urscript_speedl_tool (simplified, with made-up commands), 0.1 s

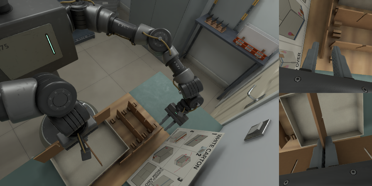R -115 570 147, 0 100 0, -73 0 -68, 2. L 244 719 272, -46 80 -38, -63 0 77, 26. Base. Camera 852, 13 83 54, 99 -16 0

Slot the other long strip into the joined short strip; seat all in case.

right: speedl(in_tool([0.000, 0.000, 0.000, 0.00, 0.00, 0.00]), a=5)
right: rq_move(246)
left: speedl(in_tool([-0.047, -0.007, 0.053, 0.00, 0.00, 0.00]), a=5)
left: rq_move(194)
set_base([0.000, 0.000, 0.00])
